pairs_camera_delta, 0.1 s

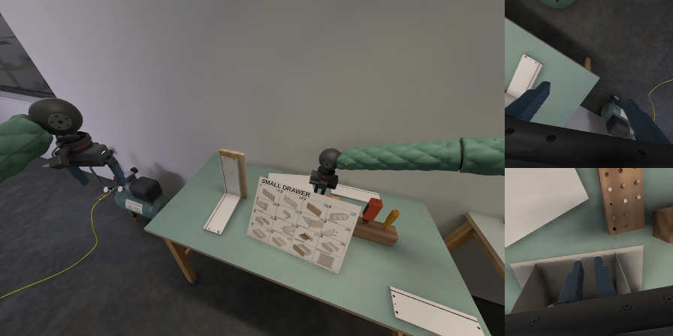R 313 126 843, 0 78 63, 94 22 -27, 17. L -468 40 557, 0 78 63, -100 0 0, 110. Base. Camera 802, 0 -78 -62

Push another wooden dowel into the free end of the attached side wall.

R: position x=+37 y=+29 z=+32 rotation rx=-0.1 ry=+0.1 rz=-0.1 | L: position x=+0 y=+0 z=+0 grip=+1 | base forward=+0 left=+0 turn_left=+0.0
